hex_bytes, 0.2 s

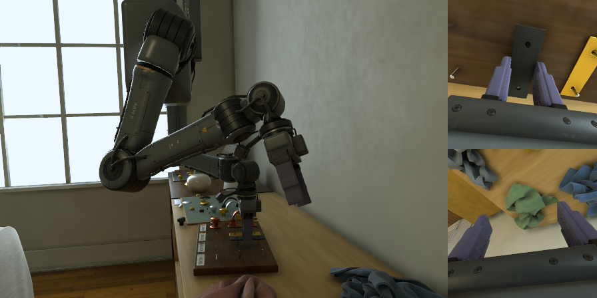R 139 160 649, 24 90 -37, 34 27 90, 94. L 66 388 1101, 0 100 0, -4 0 100, 33. Base. Camera 448, 0 9 100, 100 3 0

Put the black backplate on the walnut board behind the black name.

8008008008008008000007FF7FF83E800800800BF3800800800
